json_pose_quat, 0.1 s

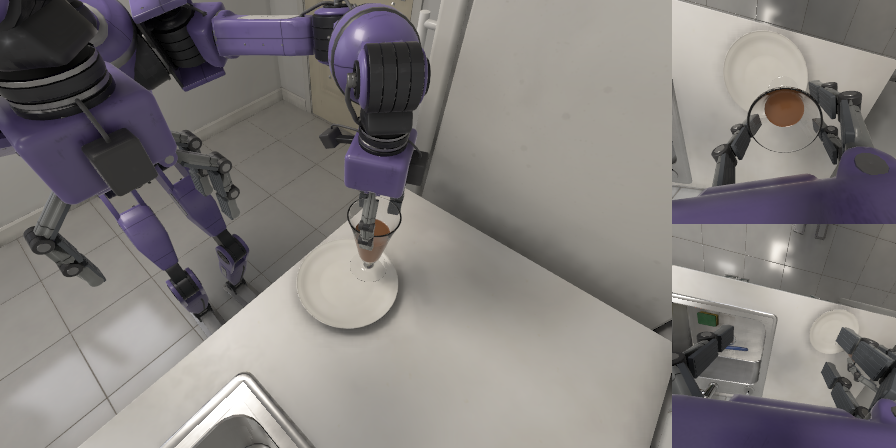R 609 -127 310, 0 0 -100, 0 100 0, 128. L 694 145 165, 0 0 -100, -42 91 0, 81. Camera 898 -156 595, -44 46 -77, 73 68 -1
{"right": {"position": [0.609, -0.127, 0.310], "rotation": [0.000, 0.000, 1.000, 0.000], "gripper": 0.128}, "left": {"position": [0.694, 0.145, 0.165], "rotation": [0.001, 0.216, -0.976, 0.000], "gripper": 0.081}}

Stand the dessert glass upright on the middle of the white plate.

{"left": {"position": [0.686, 0.114, 0.165], "rotation": [0.001, 0.215, -0.977, 0.001], "gripper": 0.074}}
